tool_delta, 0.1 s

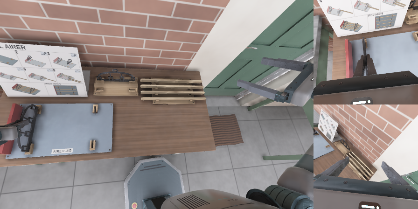R 415 365 293, -43 63 65, 74 -16 65, 128. L -502 784 173, -4 86 50, 100 0 8, 10. Base. Camera 1755, 17 92 37, 98 -18 0

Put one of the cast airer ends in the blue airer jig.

R500500500500500500500 L498500505500498500490 B500500500
